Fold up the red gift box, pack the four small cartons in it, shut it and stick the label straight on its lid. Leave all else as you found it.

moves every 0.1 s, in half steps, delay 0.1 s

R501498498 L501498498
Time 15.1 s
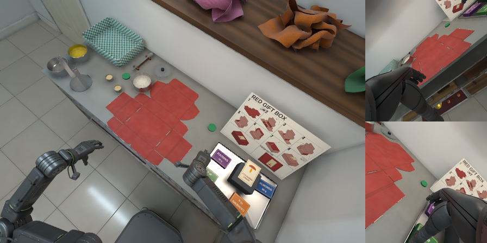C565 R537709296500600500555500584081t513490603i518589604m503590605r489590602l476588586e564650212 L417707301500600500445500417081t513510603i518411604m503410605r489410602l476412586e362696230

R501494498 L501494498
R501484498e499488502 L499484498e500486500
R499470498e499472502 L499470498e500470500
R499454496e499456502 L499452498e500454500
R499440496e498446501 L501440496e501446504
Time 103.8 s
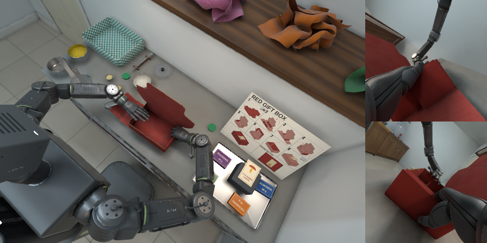C565 R510733332469593519421464550008t513530605i519551606m503551607r490564601l474565592e530677246 L459728354539583459426554540023t544412563i522382584m504371585r485378582l467405579e357683370

L564428397523494494500l500493494
Rt500511498 L557438407521494494500t500500499
Ri500491498 L538456435512498493500t499500500i501500500l500496496
Lt500500499
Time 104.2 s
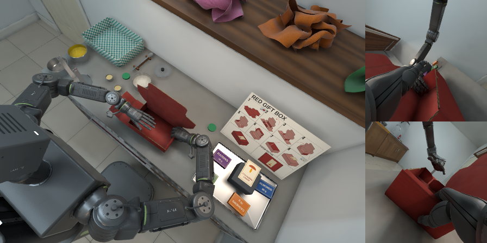C565 R510733332469593520421463549009t513529606i520551607m503550607r490563601l475564592e530678246 L469717339541586471426550544024t546413562i522382584m504371585r485378582l467399574e364676375

L503492488502500496500t501500500
Li500500499l500500499
hold
hold
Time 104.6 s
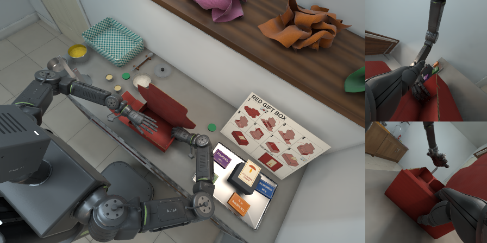C565 R510733333469593520421463549009t513529606i521550607m503550607r490563601l475564592e530678246 L470715337543586472427551544023t547413562i523383586m504371585r485378582l466397572e364676375

Li500496496
Li500498498m500501502
Lt502502502i499517508m500513510r500506505l500501502
Lt504504503i497539509m500536515r502524513l502512509
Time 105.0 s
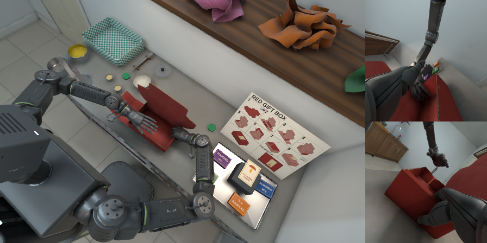C565 R510733333469593520421463549008t513529606i521550607m503550607r490563601l475564592e530678246 L470715337543586472427551545023t547413562i522382585m504372586r485378582l466397571e364676375

Lt502504503i497544503m500547510r503544511l505527511
Lt505505503i498532494m500543498r503545501l506537505
Lm500525494r502531496l504530498
Lt504503501i500506496l502518496
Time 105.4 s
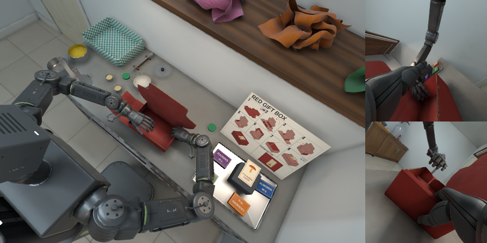C565 R510733333469593520421463549008t513529606i521550607m503550607r490563601l475564592e530678246 L470715337543586472427551545000t552418566i519431590m504426595r489428591l472433580e364676375

Lm500504498r500506498
Li500505498m500506497r500507496l502508496
L514500489i500511494m500513493r500513492l502512492e522494506
L534502476500502500500i500511494m500512493
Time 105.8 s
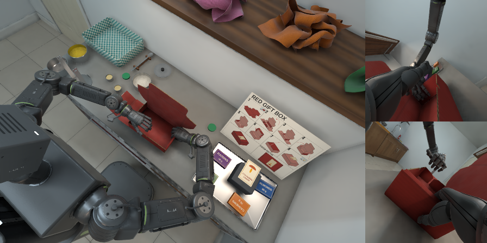C565 R510733333469593520421463549008t513529606i521550607m503550607r490563601l475564592e530678246 L470715337543586472427551545000t554419566i519435587m504431593r489436588l474443577e365676375

L549504465i500510493m500511493r501511493l501508494
L556506461i500508492m500509492r501509492l501507493
L556506458i500507492m500508491r500508491l501506493
L558504457i500506492m500507491r500507491l500505493
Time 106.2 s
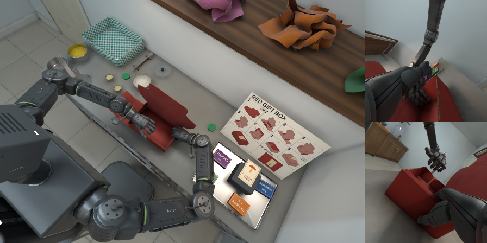C565 R510733333469593520421463549008t513529606i521550607m503550607r490563601l475564592e530677246 L478716331543586472427551545000t554419566i519448578m504446583r490450578l475455567e376676377

L558504457500502500500i500505491m500506491r500505491l500503492e577494501
L558504460i500505491m501506490r500505491l500503492
L558504460i500505491m500506490r500505490l500503492
L556504459502502499500i500505491m500506490r500505490l500504492
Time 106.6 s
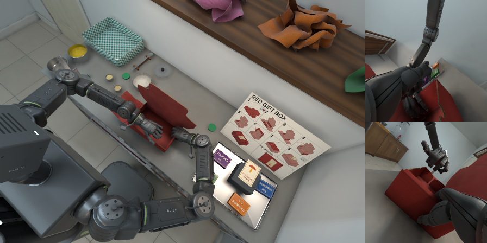C565 R510733333469593520421463549008t513529606i521550607m503550606r490563601l475564592e530678246 L488717324542586471427551546000t554419566i519455567m504454571r490457567l475459557e388675376

L555504460i500504491m500505490r500504490l500503492
L553506461i499500500m500499500r501500500l500500501
L545514467t499499500i500500499m500500499r500499500l500500501
L536522475t498499500i500500499m500500499r500500499l500499500
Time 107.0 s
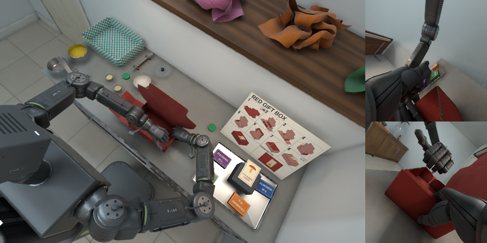C565 R510733333469593520421463549008t513529606i521550607m503550606r490563601l475564592e530678246 L498718318542586471428551547000t554419566i518458560m504458563r490461559l475462552e399678373

L520530484t496498500i501500498m500500498r499500499l500500499
L509534493i500500498m500500497r500500498l500500499
L502530496t496498499i500500498m500500497r500500498l500500499
L497526500i500500497m500500496r500500497
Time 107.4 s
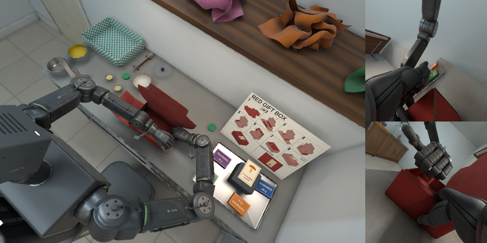C565 R510733333468593520421463549008t513529606i521550607m503550606r490563601l475564592e530678246 L502723315543586471428551547000t550418566i519458558m504458561r490460557l475462551e402680370

L497522500t497499499i500500497m500500497r500500497
L497518500t498499500i500500497m500500497r500500497l500500499
L497518500t498500500i500500497m500500497r500500497l500500499
L496520498m500500497
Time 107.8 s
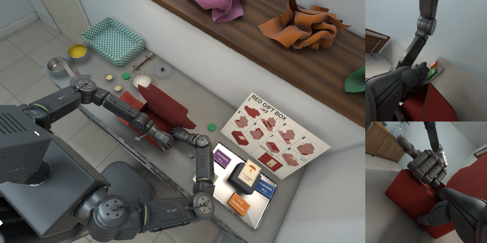C565 R510733332469593520421463549008t513529606i521549607m504549606r490563601l475564592e530678246 L502726315543586471428552547000t547416566i519458554m504457556r490460554l475462550e402681369

R497508500 L496524498t499500500i500499497r500500497l500500499
L496528498t499500500m500500497l500500499
R496510501m500494498 L494530499i500499497m500500497r500500498
Ri500493498m500492498 L494530499r500499498l500500499
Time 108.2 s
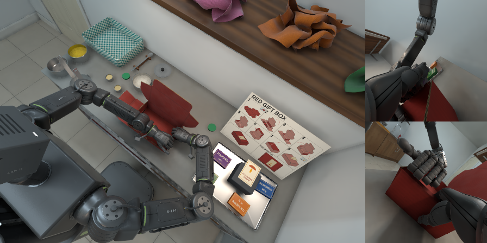C565 R510733332469593520421463549005t513529606i521547607m504547606r490563601l475564592e530678247 L502727315544585472429552547000t546416566i519458552m504456556r490460551l476462549e403682369

Rt501511498 L494530499i501499497m500500497r500499498l500500499
Ri500492498m501492497 Li501499497r500499497
Ll500500499
Li500499497l500500499
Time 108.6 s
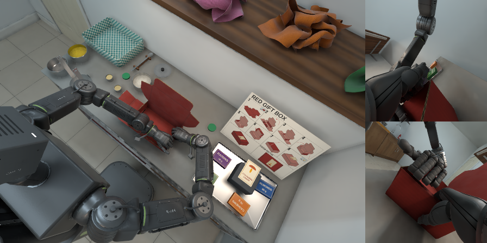C565 R510733332469593520421463549005t512528607i523546607m504546606r490563601l475564592e530678247 L502727315544585472429552547000t545416566i520459550m504456556r490461549l476462548e402682369

Li500499497r499499497
R500508500498498501500 Ll500500499
Li500499497
Lr500499497l500500499
